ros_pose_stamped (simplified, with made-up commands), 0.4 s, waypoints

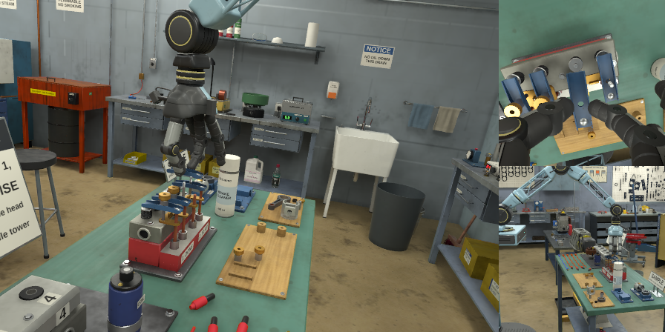R 810 9 188, -1 -4 -100, -8 -100 4, 16, tips 0 -22 175, 30 95 176, 0 18 177, -30 95 176. Camera 392 674 415, 36 -89 -27, -91 -40 12
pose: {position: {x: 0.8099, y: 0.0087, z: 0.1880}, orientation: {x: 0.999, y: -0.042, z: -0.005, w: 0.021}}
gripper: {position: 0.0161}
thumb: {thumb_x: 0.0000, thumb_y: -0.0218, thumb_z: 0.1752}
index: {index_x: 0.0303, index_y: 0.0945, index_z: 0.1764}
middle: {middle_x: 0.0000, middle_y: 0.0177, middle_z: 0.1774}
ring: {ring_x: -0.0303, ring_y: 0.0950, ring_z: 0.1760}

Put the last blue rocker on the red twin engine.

pose: {position: {x: 0.8130, y: 0.0099, z: 0.1768}, orientation: {x: 0.999, y: -0.033, z: -0.002, w: 0.020}}
gripper: {position: 0.0013}
thumb: {thumb_x: 0.0000, thumb_y: -0.0084, thumb_z: 0.1700}
index: {index_x: 0.0303, index_y: 0.0950, index_z: 0.1759}
middle: {middle_x: 0.0000, middle_y: -0.0035, middle_z: 0.1682}
ring: {ring_x: -0.0303, ring_y: 0.0945, ring_z: 0.1761}
